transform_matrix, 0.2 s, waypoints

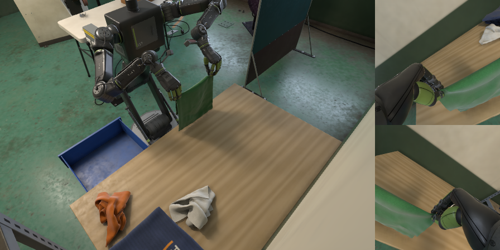R 539 -145 1086, 14 12 -98, 99 0 14, 0, tips 15 37 125, 22 51 126, 5 49 125, -13 47 121, -28 49 109. L 537 94 1085, 14 -12 -98, -99 0 -14, 1, tips 16 -34 125, 21 -50 126, 3 -49 126, -12 -47 121, -28 -49 109. Base. Camera 1215 -667 1849, -50 42 -76, 68 73 -5
right matrix: -0.014 0.990 0.141 0.539 0.992 -0.003 0.123 -0.145 0.122 0.142 -0.982 1.086; gripper: 0.000; thumb: 0.015 0.037 0.125; index: 0.022 0.051 0.126; middle: 0.005 0.049 0.125; ring: -0.013 0.047 0.121; little: -0.028 0.049 0.109
left matrix: -0.018 -0.990 0.141 0.537 -0.993 0.000 -0.121 0.094 0.119 -0.142 -0.983 1.085; gripper: 0.001; thumb: 0.016 -0.034 0.125; index: 0.021 -0.050 0.126; middle: 0.003 -0.049 0.126; ring: -0.012 -0.047 0.121; little: -0.028 -0.049 0.109
base: 0.000 0.000 0.000

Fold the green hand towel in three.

right matrix: -0.015 0.990 0.141 0.547 0.992 -0.003 0.123 -0.145 0.122 0.142 -0.982 1.074; thumb: 0.020 0.073 0.107; index: 0.019 0.031 0.116; middle: 0.005 0.040 0.120
left matrix: -0.018 -0.990 0.142 0.546 -0.993 0.001 -0.121 0.094 0.120 -0.143 -0.982 1.073; gripper: 0.000; thumb: 0.020 -0.070 0.108; index: 0.019 -0.029 0.116; middle: 0.005 -0.038 0.120
